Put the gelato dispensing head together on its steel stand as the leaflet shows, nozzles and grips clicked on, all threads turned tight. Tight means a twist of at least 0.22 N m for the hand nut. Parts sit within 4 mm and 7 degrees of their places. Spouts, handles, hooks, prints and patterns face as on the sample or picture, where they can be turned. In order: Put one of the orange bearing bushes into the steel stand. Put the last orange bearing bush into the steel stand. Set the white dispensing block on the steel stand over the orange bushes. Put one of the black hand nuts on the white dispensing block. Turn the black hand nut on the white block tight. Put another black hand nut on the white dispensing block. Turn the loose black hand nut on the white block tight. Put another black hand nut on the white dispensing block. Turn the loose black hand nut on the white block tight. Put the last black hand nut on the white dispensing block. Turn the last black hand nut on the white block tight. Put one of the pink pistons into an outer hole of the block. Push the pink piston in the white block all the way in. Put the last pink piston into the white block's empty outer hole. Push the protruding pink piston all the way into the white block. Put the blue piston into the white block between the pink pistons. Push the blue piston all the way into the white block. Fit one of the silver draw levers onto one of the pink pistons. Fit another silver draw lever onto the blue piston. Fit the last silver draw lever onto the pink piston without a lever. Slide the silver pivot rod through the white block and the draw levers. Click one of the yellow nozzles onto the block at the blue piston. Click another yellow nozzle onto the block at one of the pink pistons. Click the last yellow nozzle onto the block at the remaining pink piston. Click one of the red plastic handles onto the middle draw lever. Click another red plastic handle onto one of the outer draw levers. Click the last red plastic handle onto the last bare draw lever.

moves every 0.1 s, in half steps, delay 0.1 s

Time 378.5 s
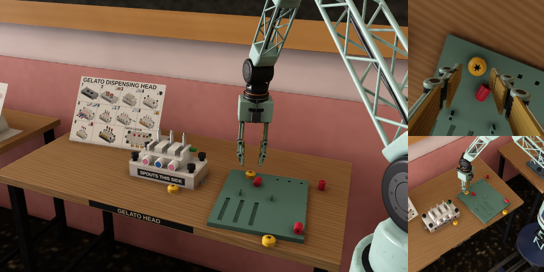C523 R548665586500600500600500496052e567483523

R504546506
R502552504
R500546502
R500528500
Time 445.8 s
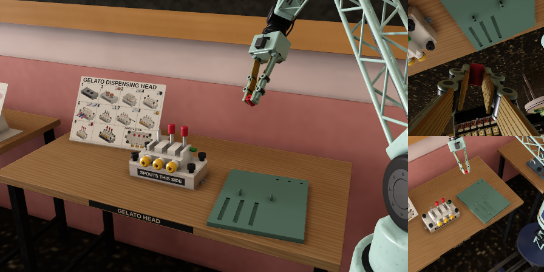C523 R540601584477578442566469432023e577485527

R433488513524478444500
R431490513528480444500
R431492515530480444500
R429494515534482442500
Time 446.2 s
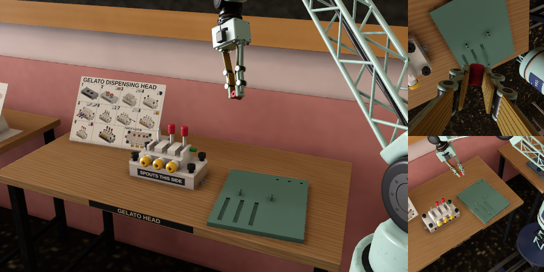C523 R526598588520588458561455435023e550487520

R427496515538482443500
R425496514542482443500
R425498516548480443500
R423502516550480446500
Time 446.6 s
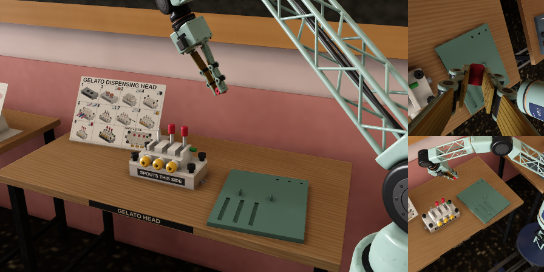C523 R510595592558580487549452427023e523495510

R421504516554478448500
R420506518556474450500
R420508518556472452500
R420512518558468454500
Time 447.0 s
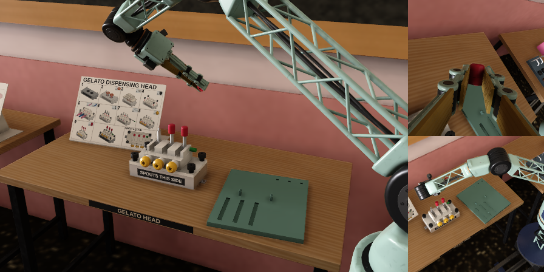C523 R493595596582552524546466418023e500508499

R420520518557464458500
R418526518557460462500
R420540518553458468500
R424554518548456472500
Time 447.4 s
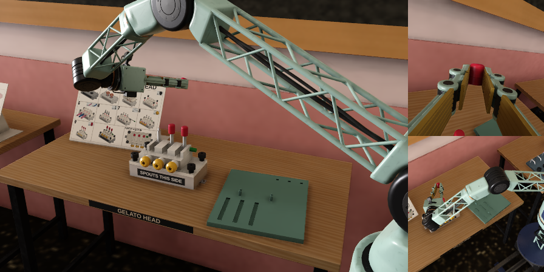C523 R475598601581511558559487421023e483524492

R435566515540458477500
R445576512531462482500
R461580509521470488500
R475582508515476491500
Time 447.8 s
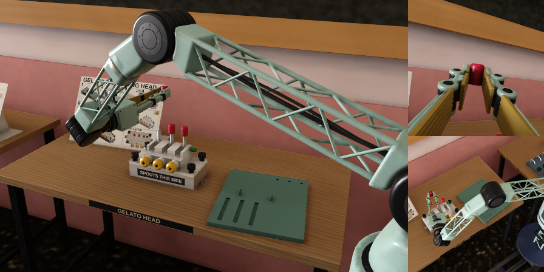C523 R460610604561482577578498438023e475543492

R486582505508484495500
R494582504504490496500
R500580502500494498500
R502574502
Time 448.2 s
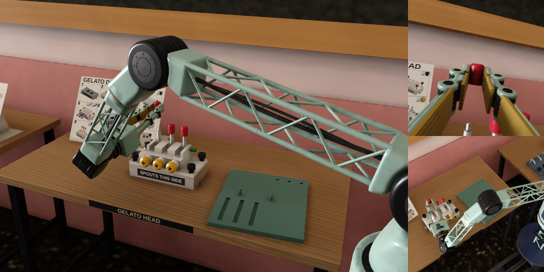C523 R456627605552474581584500446023e473558494

R502558500498498500500
R502544500
R504524500
hold
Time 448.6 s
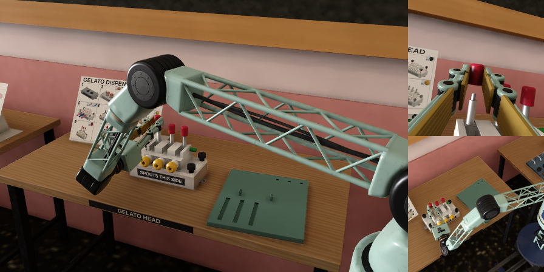C523 R456638605551474582585499447023e472566495

hold
hold
hold
R500504500
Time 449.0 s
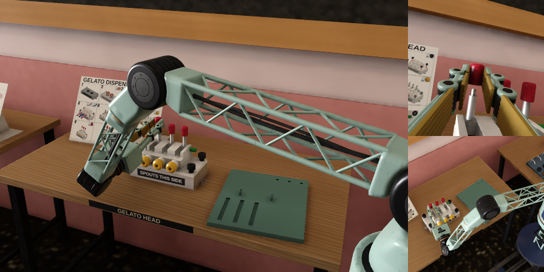C523 R457639605551475582585499447023e472566495

R500508500502500500500
R500512500
R500512500
R500512500
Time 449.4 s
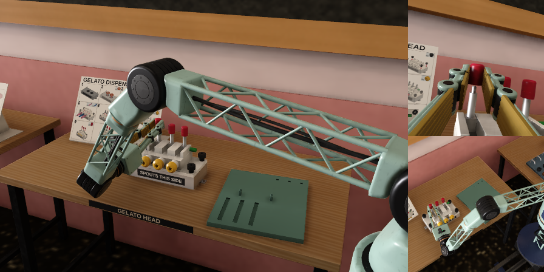C523 R457640605551474582585500447023e472568495

R500512500
R500516500
R500520500498500502500
R500524500
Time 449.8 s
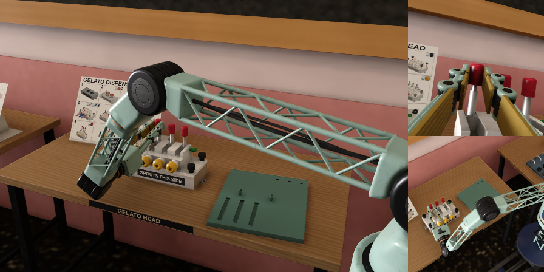C523 R457641605551472581585500447023e472570495

R500528500
R500534500
R500538500
R500504502496500502500
